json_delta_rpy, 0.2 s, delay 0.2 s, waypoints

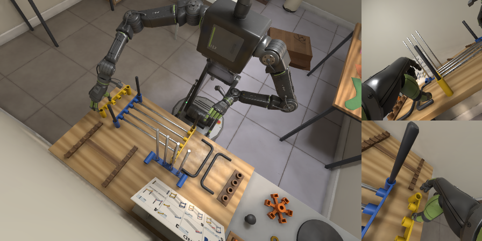R 604 -404 105, -2 1 -100, 100 -9 -2, 73, tips 15 3 124, 24 91 125, 6 91 125, -10 40 66, -22 39 59. L 339 119 121, 75 -13 -64, -63 11 -76, 50, tips 15 -3 124, 15 -91 125, 7 -44 74, -10 -41 66, -21 -39 59. Base. Camera 884 176 1037, -43 -17 -89, -55 83 11

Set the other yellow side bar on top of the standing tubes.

{"right": {"position": {"x": 5.5, "y": -4.1, "z": -4.6}, "rotation": {"roll": -0.3, "pitch": -0.3, "yaw": -0.1}, "grip": 0.75, "thumb": {"thumb_x": 0.1, "thumb_y": -0.3, "thumb_z": 0.0}, "index": {"index_x": 0.0, "index_y": 0.0, "index_z": -0.6}, "middle": {"middle_x": 0.0, "middle_y": 0.3, "middle_z": 0.0}, "ring": {"ring_x": -0.1, "ring_y": -0.7, "ring_z": -0.6}, "little": {"little_x": 0.7, "little_y": 0.7, "little_z": -0.9}}, "left": {"position": {"x": -0.6, "y": 0.8, "z": 0.1}, "rotation": {"roll": 0.2, "pitch": -0.2, "yaw": -0.2}, "thumb": {"thumb_x": 0.7, "thumb_y": 0.1, "thumb_z": 0.0}, "index": {"index_x": 0.7, "index_y": -0.2, "index_z": 0.0}, "middle": {"middle_x": 0.0, "middle_y": -0.1, "middle_z": -0.4}, "ring": {"ring_x": 0.0, "ring_y": 0.0, "ring_z": -0.4}, "little": {"little_x": 0.7, "little_y": -0.6, "little_z": 0.3}}}
